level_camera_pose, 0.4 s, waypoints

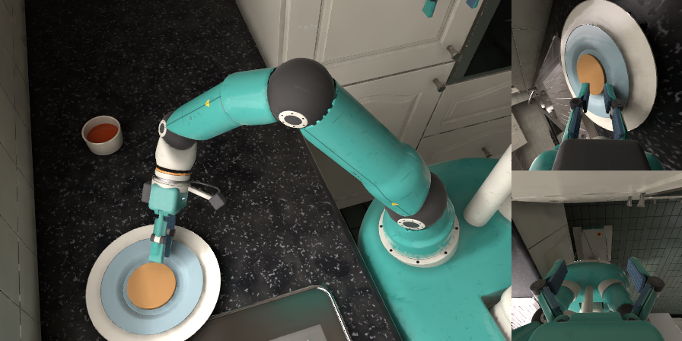R 424 626 879, 0 100 0, 95 0 30, 96. L -174 812 393, -18 71 -69, 18 71 68, 24. Camera 859, 0 81 58, 100 -1 0
R606657470500600500595500530096 L456703348482571431518571568024

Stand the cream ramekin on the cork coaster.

L457695350478577440519564575024
